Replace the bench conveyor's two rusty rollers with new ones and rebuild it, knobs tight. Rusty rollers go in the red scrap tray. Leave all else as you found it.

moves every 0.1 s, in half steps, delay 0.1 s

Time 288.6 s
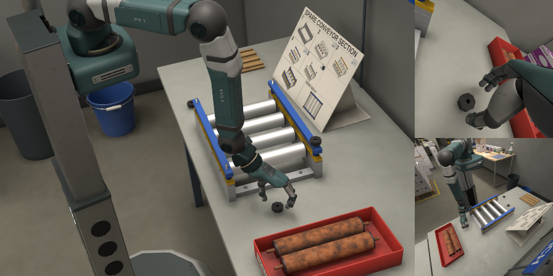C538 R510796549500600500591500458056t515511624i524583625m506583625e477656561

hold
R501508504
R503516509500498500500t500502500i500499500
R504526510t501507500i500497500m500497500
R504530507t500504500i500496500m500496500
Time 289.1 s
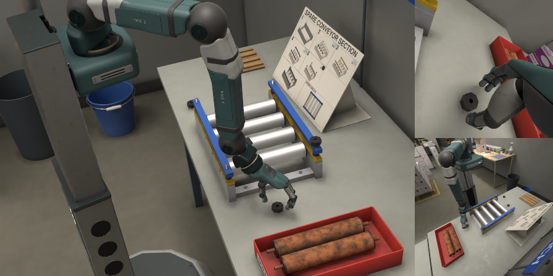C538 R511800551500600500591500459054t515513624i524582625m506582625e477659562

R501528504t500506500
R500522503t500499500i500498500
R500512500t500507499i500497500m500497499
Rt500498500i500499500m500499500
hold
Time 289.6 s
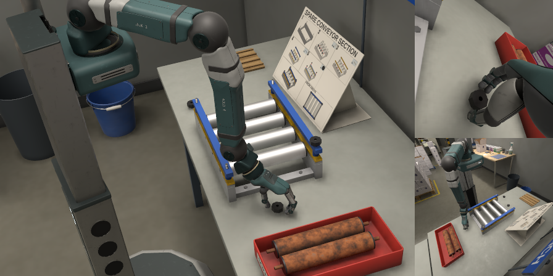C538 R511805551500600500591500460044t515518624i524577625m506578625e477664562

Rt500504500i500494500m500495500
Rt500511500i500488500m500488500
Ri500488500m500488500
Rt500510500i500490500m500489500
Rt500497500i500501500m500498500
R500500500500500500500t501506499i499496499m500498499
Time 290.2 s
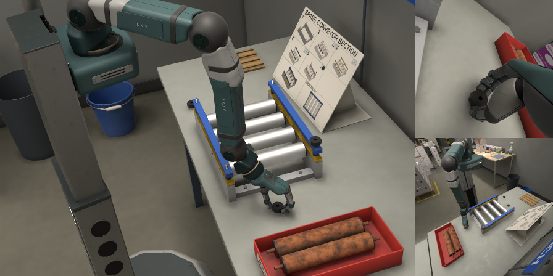C538 R511804551500600500591500459028t515524625i524568626m506567626e477664562

Rt502515496i498493498m500495497
Rt502519495i499491497m500494497
R500498500t501514496i499493498m500495498
R500488500t501515497i499491498m500494498
R500476500i499490498m500493498
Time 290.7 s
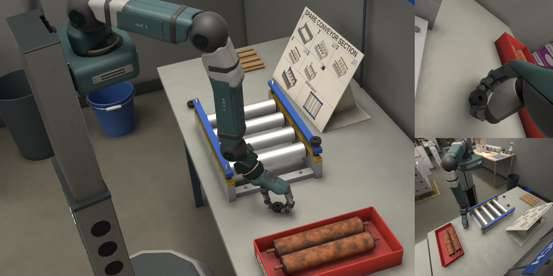C538 R511804551500600500591500459027t515526624i524568625m506566625e477663562

R499472501
R500474500
R500484500t502516496
hold
Rt502517495
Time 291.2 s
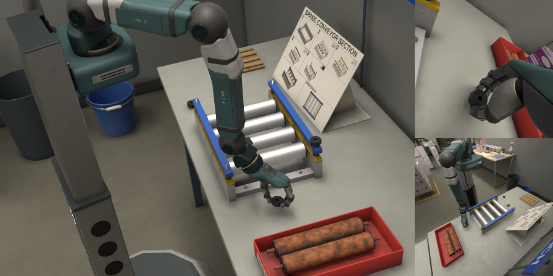C538 R511798551500600500591500459027t515525624i525567626m507566625e477658562

Rt502518495
R499498501i498490497m499493497
R491486505m499492497
R481470509t503518495i498489497
R468450516t503519494
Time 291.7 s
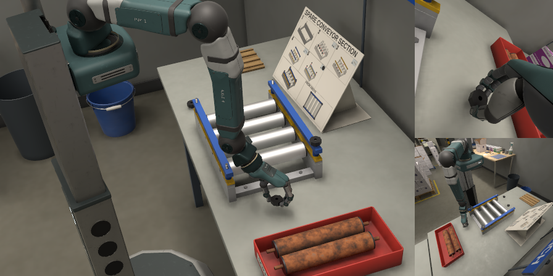C538 R510796552500600500591500460026t515525624i524567626m506566625e477654562

R455434522t503520494i498488497m500492497
R448422529t503521494m500491497
R442418532500498500500
R439424532
R444436531
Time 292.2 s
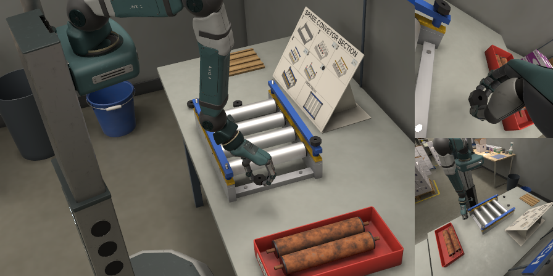C538 R496777559501600500592499460026t515526624i524568626m506566625e475635564

R454456527
R462476521
R464490520501498501500
R462498521
R465502521500498500500
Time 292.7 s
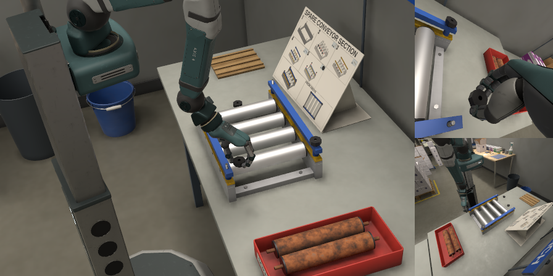C538 R484768565500600500592500461026t515526624i524568626m506566625e474630565

R470502520500498500500
R474504522500496500500
R479506522500496500500
R487504515
hold
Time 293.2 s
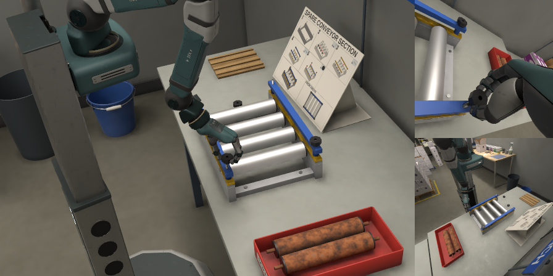C538 R477769571500600500593500463026t515526624i524568626m506566625e476633567

hold
hold
R501508501500498500500
R501514501
R501516501
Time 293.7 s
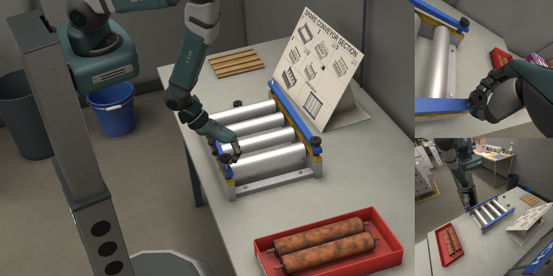C538 R477771571500600500593500464026t515526624i524568626m506566625e477635567

R500512500
R500508500t501520494m500492497
hold
hold
hold
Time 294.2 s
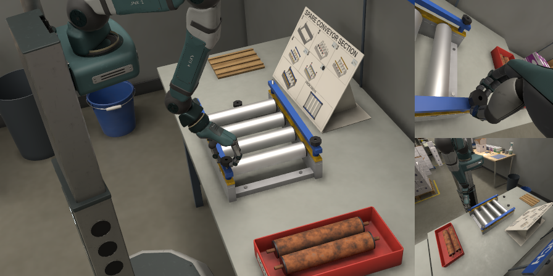C538 R477773571500600500593500464026t515526624i524567626m506566625e477637567

R500506500
R500512500t502516496i499491498m500494498
Rt501505499i500497499m500498499
Rt500499500i500501500m500501500
Rt500497500i500504500m500503500
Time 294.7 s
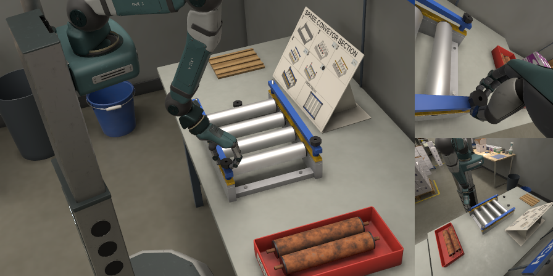C538 R477774571500600500593500464028t514524624i524568626m506566625e477639567

R500500500t500496500i500506500m500505500
Rt501490500i500511500m500512500
Ri500508500m500510500
Rt501496500m500506500
Ri499500500
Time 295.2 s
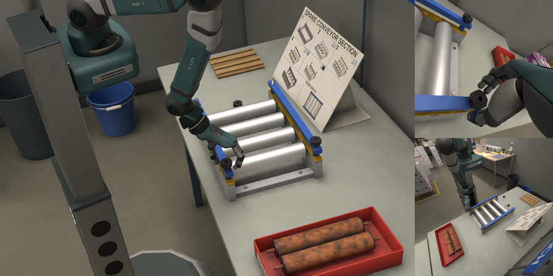C538 R477774571500600500593500464048t515515624i524578626m507578625e477639567

hold
R504500502t500495500i500505500m500505500
R528500504500496500500t500495500
R551500507500492500500
R549498506500492500500
R540498501
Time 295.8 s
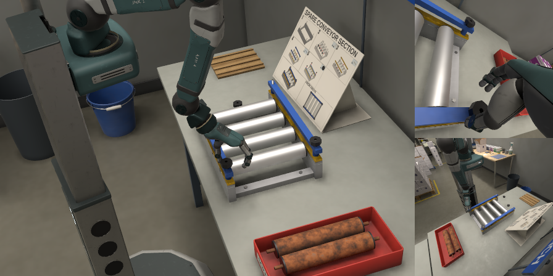C538 R484774573500600500595500468065t516503624i524583626m507583625e478636571

R533500491t499509500
R529500478500502500500t497511500
R518498470500506500500t493513500
R505498468499508499500t490512500
R493500469499506499500t486509500
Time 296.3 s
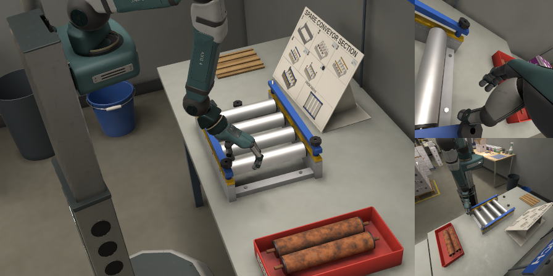C538 R490774567500600500593500464052t524516624i524583626m507583625e477635568

R480502475500506500500t485501500
R474502489500506500500t488497500
R470500500t491494500
R473500509t496493500
R475502518500498500500t500492500
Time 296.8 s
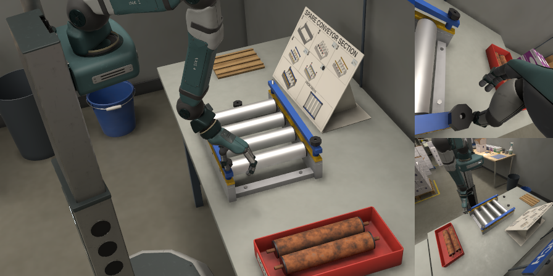C538 R483774564500600500592500460051t507517624i524583626m507583625e475636564

R486502526500494500500t503492501
R496500531500490500500t506494501
R509500530500490500500t509495501
R519500526500492500500t512499501
R528500515500494500500t512503501
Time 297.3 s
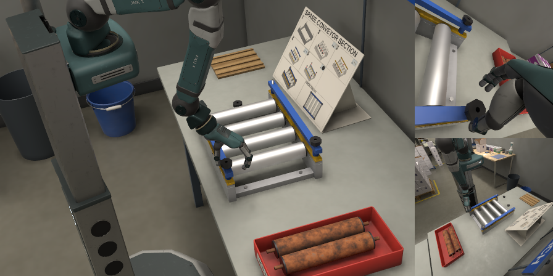C538 R483774572500600500595500467065t509503624i524583626m507583625e478637569

R534500504500496500500t511507501
R533500491t507511500
R529500481500504497500t502513500
R519498471500508497500t497514500
R507498466500508500500t495511500
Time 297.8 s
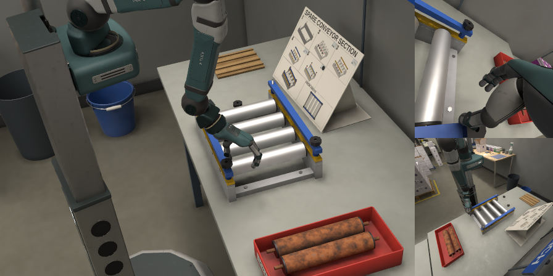C538 R489774569500600500594500466057t527511624i524583626m507583625e477635569

R493500469500508500500t490506500
R481502474500508500500t491500500
R472502485500506500500t489496500
R469502496500504500500t490492500
R469502510500500500500t492489500
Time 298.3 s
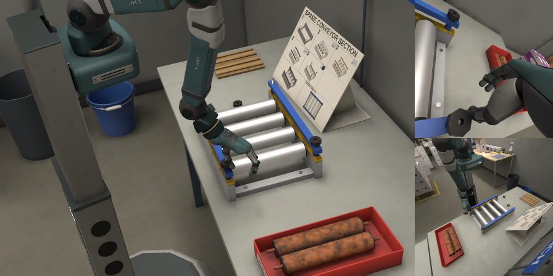C538 R485774563500600500591500460045t514523623i524583626m507583625e475636564

R472502520500496500500t496486501
R483502529500494500500t501485501
R493502531500492500500t505487501
R499500520t509491501
Rt510497501
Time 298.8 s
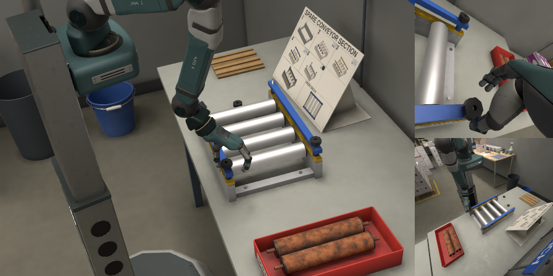C538 R481775570500600500593500464063t508505624i524583626m507583625e477637567

R501500499500500500500t510500501
Rt507504501
Rt505505500
Rt503506500
Rt502507500
Rt501508500
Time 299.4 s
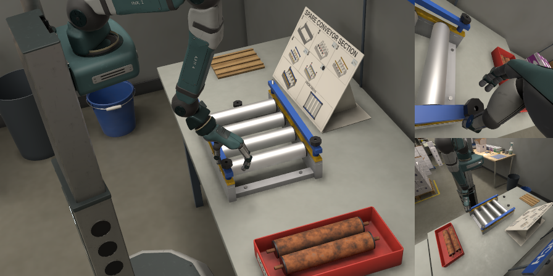C538 R481775570500600500593500465063t518505624i524583626m507583625e477637567

R508500506500498500500t500509500
R518502516500494500500t500510500
R528500518500492500500t500510500
R534500510499494499500t501512500
R534500496t499513500
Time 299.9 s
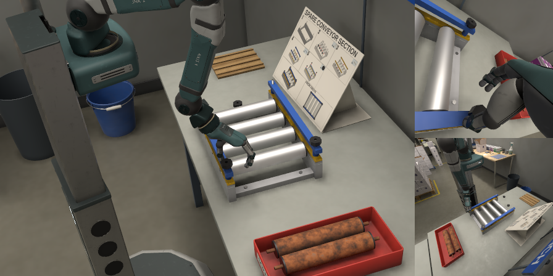C538 R485775573500600500595500469062t519506624i524583626m507583625e478637571

R530500483500502500500t497513500
R521500475500506500500t493512499
R508500471500508500500t490507499
R495500472500508500500t490501499
R484502474499508499500t492497500
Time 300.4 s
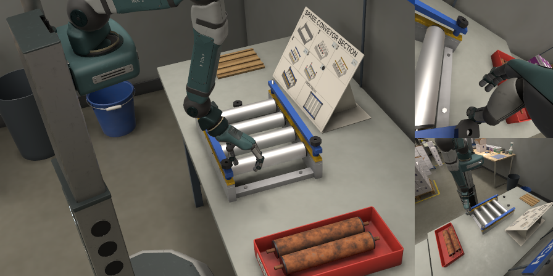C538 R489775566500600501593500464047t515521623i524583626m507583625e477635567

R477502481499508499500t496493501
R471500492500506500500t500491501
R469500505t501489501
R471502516500498500500t503488501
R478502526499494501500t506486501
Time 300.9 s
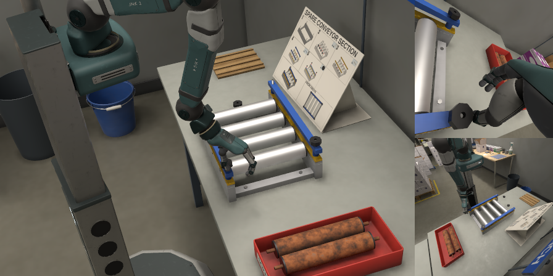C538 R483775565501600500592499460051t508517624i524583626m507583625e476637564

R489502532501492501500t509487501
R503500533500492500500t513492501
R516500529500492500500t512498500
R525500518500492500500t509503500
R529500508500494500500t505506500
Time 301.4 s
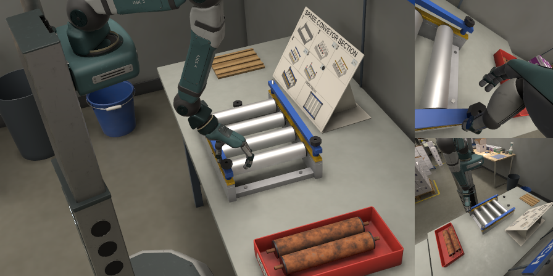C538 R484775572500600500595500468065t519503624i524583626m507583625e478637570

R528500498t501506500
R527500485500502500500t499508500
R519500477500506500500t496509500
R510500469500508500500t495510500
R495500469500510500500
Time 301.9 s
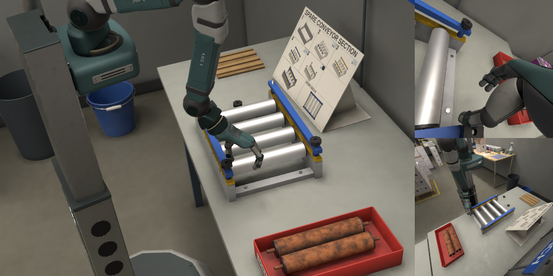C538 R490775568500600500594500466056t527512624i524583626m507583625e477636569

R483500472500508500500t491503500
R474502481500506500500t488498500
R466502493500506500500t486494500
R466502507500502500500t488491500
R470502517500498500500t493488501
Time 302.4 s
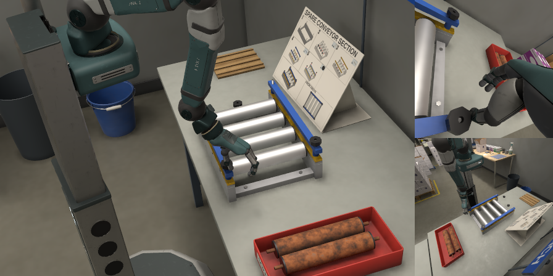C538 R485775564500600500591500459048t510520623i524583626m507583625e476636564

R478504526500494500500t499487501
R489502532500492500500t503488501
R502502534500490500500t507491501
R514502530500490500500t510496501
R523500519500492500500t511501501
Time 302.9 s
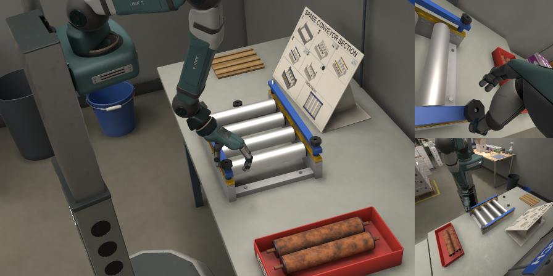C538 R483775571500600500594500467066t507502624i524583626m507583625e478638569

R529500508500494500500t511505501
R533500497t509509501
R530500486500502500500t505512501
R520500484t500515500
Rt496515500
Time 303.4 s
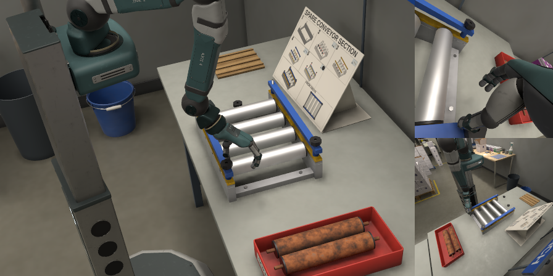C538 R489775571499600500595501468062t525506624i524583626m507583625e478636570

R503500497t494511500
R500500500499500499500t492506500
Rt491503500
R500500503500500500500t490500499
Rt490498499
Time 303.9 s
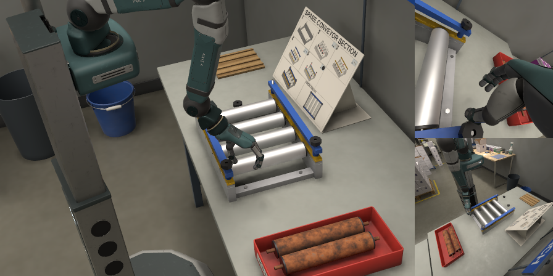C538 R490775570500600500595500468050t518518624i524583626m507583625e478636570

Rt491496500
R496502498t493494500
R496502493500502500500t494492500
R495502491t495490500
R495502491500502500500t495489500
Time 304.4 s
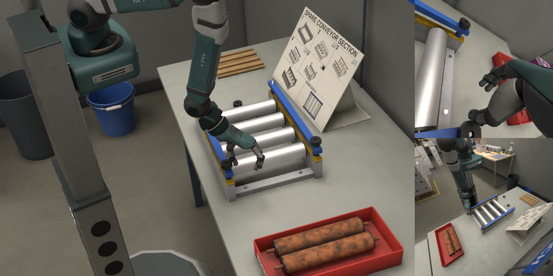C538 R490775568501600500594499466050t514518624i524583626m507583625e478636569

R495502491501502501500t496488500
R495502491501502501500t496487500
R492502491500502500500t497486500
R488502492500502500500t498486500
R485502495500502500500t498486499
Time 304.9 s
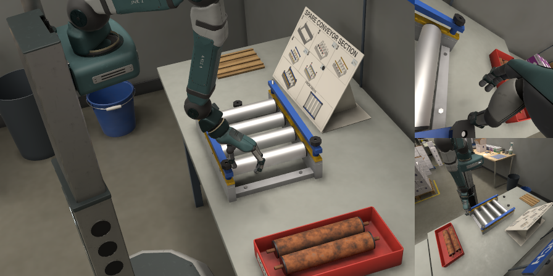C538 R490775565500600500593500463054t512514624i524583626m507583625e477636567

R485502495500504500500t500486499
R483502497t501486499
R483502497t502485499
R480502499501502501500t503485499
R479504501501504501500t504486499
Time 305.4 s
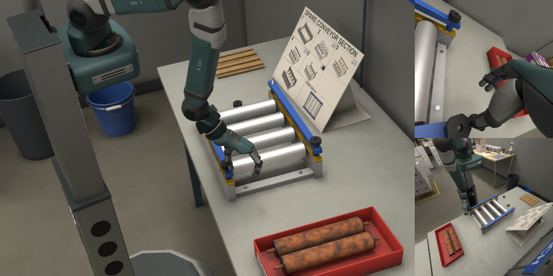C538 R488775563500600500592499461056t510512624i524583626m507583625e476636565

R479504503t506486500
R503500503500498500500t508487500
Rt509488500
Rt512492500
Rt514496500
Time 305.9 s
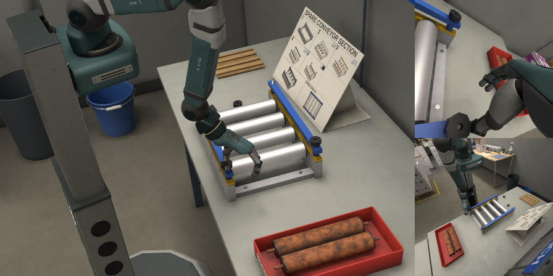C538 R489775564500600499593499462065t507503623i524583626m507583625e476636565

Rt516498500
Rt518499500
R494500500t519499501
R493492498t520499501
R492484500t521498501
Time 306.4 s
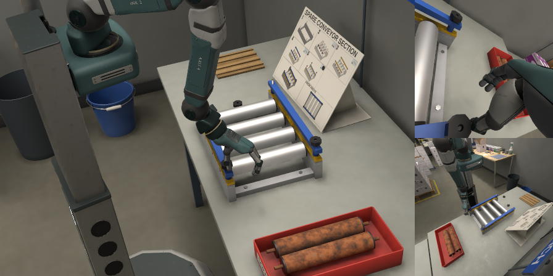C538 R489774564501600499593499463057t510511624i524583626m507583625e476635566

R492474500t520496500
R490474498t515492499
R492486497t507493499
Rt491501501
Rt487503501
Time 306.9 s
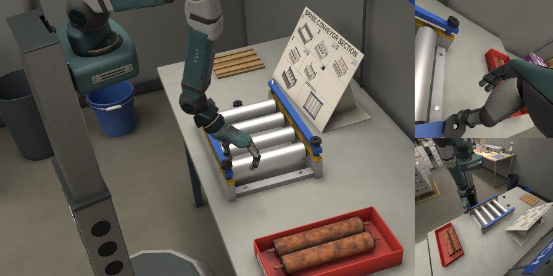C538 R488770564500600500592500462061t529507624i524583626m507583625e475631566

Rt487504501
Rt493502500m500499500
R494500503496494501500t497506500i500497500m500496500
R491500508491488503500t499502500i500499500m500499500
R487500512489482502500t500508499i499496499m500496499
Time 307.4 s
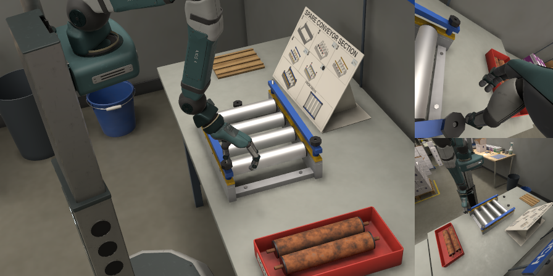C538 R487770565500600497594499466053t516513625i524582626m507581625e475631566

R482500516484476504500t499500500i500499500m500501500
R480502519481472504500
R478502520481470504500m500501500
R478502520481470504500t500499500
R478502520480472502500i500499500m500499500
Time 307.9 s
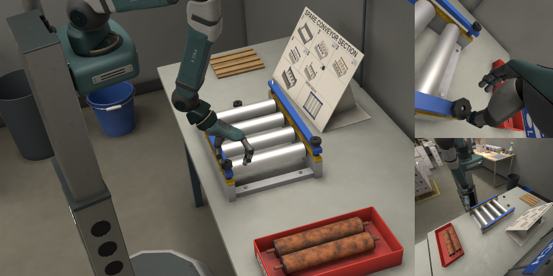C538 R481770569500598480600499491052t515513625i524581626m507581625e477634569

R478502518483474502500t500501500
R484504515486478502500t500502499
R488510511489482502500t500509499i500496499m500496499
R491516508493488501500t500503500i500498500m500499500
R496524504t501514498i499492499m500493499
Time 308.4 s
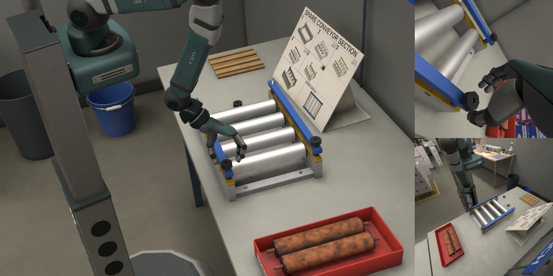C538 R477772572503595468599500510044t515519624i524578625m507578625e479639572

R499526501t500498500i500499500m500499500
R500516500m500499500
Rt500493501
Rm500501501
Rt500509500i500491500m500491500
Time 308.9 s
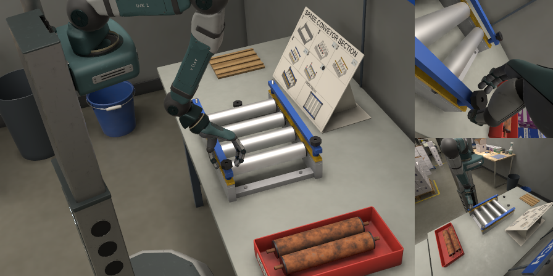C538 R477776572503595468599500511045t515517624i524576625m507577625e480643572

Rt500512500i500488500m500489500
Rt500512500i500488500m500488500
Rt500504500i500492500m500492500
Rt501511497i499496498m500496498
Rt502526491i498489496m499490495
Rt504539483i497483493m499484491
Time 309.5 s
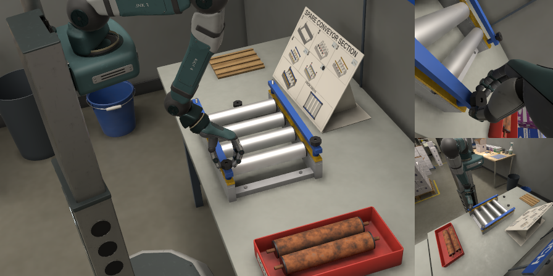C538 R477776572503595468599500511029t515524625i524568626m507568626e480643572

Rt504537484i497482494
R501498499500502500500t504538484i497479493m499481492
R501498499504506499500
R501498499508512500500
R502498496514518501500
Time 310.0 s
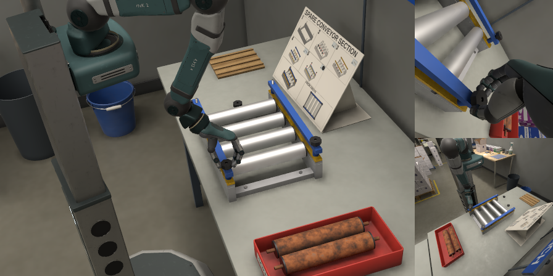C538 R477776572502595470600500507026t514526624i524567625m506567625e480643571

R502498496516522499500
R502498496518526499500
R502498496520530498500
R500498494521530497500
R500498494520530495500
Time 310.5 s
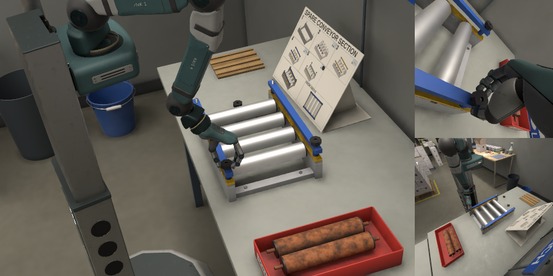C538 R477776572498599487599500484026t514526624i525567625m506567625e478640569

R502498496520530495500
R502498496519530494500t507538483m500483493
R499498496519530491500
R499498496519532491500
R500500497519530491500
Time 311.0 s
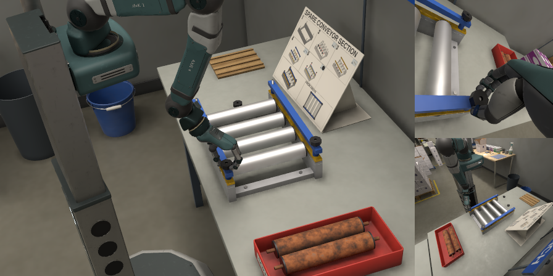C538 R477776571502600505590500456026t514526624i525567625m507566624e477641566

R499500499517530489500
R499500499516528488500
R499500499513522488500
R500500500510516490500
R500500500506510495500
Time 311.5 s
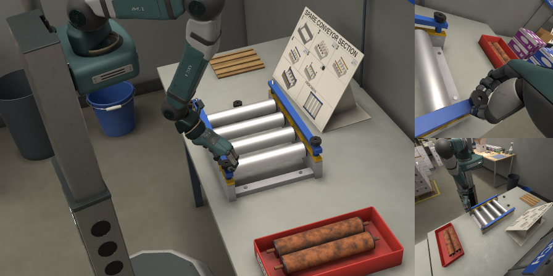C538 R477776571514597517577500436025t515526624i524567625m507566624e477644563

R503498500503506497500
R503498500501502499500m499485495
hold
hold
R500500500500500500500
